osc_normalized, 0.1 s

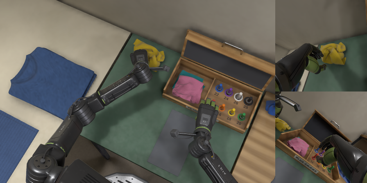R 556 -168 1004, 47 9 -88, 87 16 48, 31, tips 15 24 124, 21 70 125, 4 70 125, -13 70 122, -27 73 110. L 677 172 914, 12 10 -99, -82 -55 -16, 29, tips 15 -25 124, 21 -69 125, 4 -68 125, -12 -69 122, -28 -71 109. Base. Camera 84 -174 2371, 29 19 -94, 45 -89 -4

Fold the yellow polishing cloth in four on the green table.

[0.000, 0.000, 0.000, 0.000, 0.000, 0.000, 0.35, 0.000, 0.000, 0.000, 0.000, 0.000, 0.000, 0.000, 0.000, 0.000, 0.000, 0.000, 0.000, 0.000, 0.000, 0.000, 0.029, 0.012, -0.030, -0.020, 0.029, 0.013, 0.41, 0.000, 0.000, 0.000, 0.000, 0.000, 0.000, 0.000, 0.000, 0.000, 0.000, 0.000, 0.000, 0.000, 0.000, 0.000, 0.000, 0.000, 0.000]
